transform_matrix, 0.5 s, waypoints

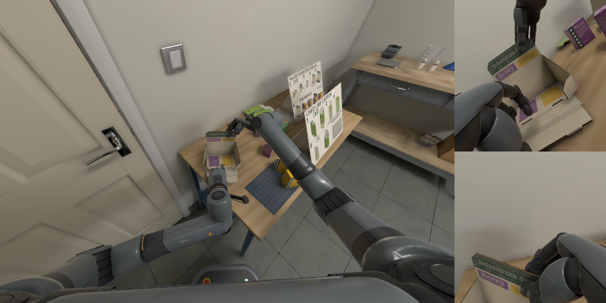R 675 -37 142, -14 65 -74, 98 20 -1, 0, tips 19 45 122, 25 59 124, 6 57 123, -13 55 121. L 486 10 43, 38 3 -93, -92 -9 -38, 43, tips 17 -3 124, 27 -82 115, 6 -44 75, -13 -40 66. Base. Camera 125 -2 640, 67 -3 -75, -4 -100 0
right matrix: -0.139 0.980 -0.139 0.675 0.731 0.196 0.653 -0.037 0.668 -0.011 -0.744 0.142; gripper: 0.000; thumb: 0.019 0.045 0.122; index: 0.025 0.059 0.124; middle: 0.006 0.057 0.123; ring: -0.013 0.055 0.121
left matrix: 0.093 -0.921 0.377 0.486 -0.996 -0.087 0.033 0.010 0.003 -0.379 -0.926 0.043; gripper: 0.043; thumb: 0.017 -0.003 0.124; index: 0.027 -0.082 0.115; middle: 0.006 -0.044 0.075; ring: -0.013 -0.040 0.066
base: 0.000 0.000 0.000

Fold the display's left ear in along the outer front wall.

right matrix: -0.106 0.980 -0.170 0.674 0.607 0.199 0.769 -0.066 0.788 -0.022 -0.616 0.127; thumb: 0.022 0.073 0.106; index: 0.023 0.041 0.116; middle: 0.006 0.047 0.119; ring: -0.013 0.051 0.119
left matrix: 0.086 -0.917 0.389 0.490 -0.996 -0.080 0.031 0.010 0.003 -0.390 -0.921 0.026; gripper: 0.025; thumb: 0.018 -0.017 0.116; index: 0.027 -0.071 0.108; middle: 0.006 -0.044 0.074
base: 0.000 0.000 -0.002
